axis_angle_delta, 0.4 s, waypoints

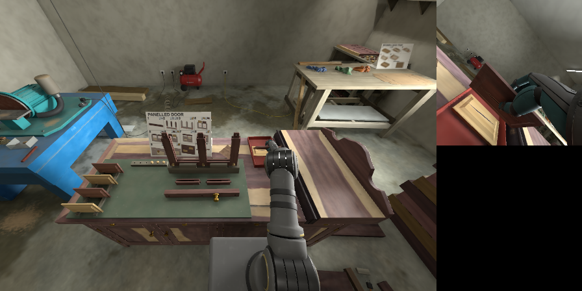R 681 -147 127, 58 2 -82, 81 5 58, 11, tips 14 29 104, 19 53 104, 4 52 102. Base. Head 0 45. Camera 22 159 806, 71 0 -71, 0 -100 0

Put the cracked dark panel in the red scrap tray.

position: 3.9 -1.5 -3.4; rotation: 0.29 -0.94 0.17 5.5; gripper: 0.0; thumb: 0.1 1.5 -0.5; index: -0.1 -0.7 -0.3; middle: 0.0 -0.5 -0.3
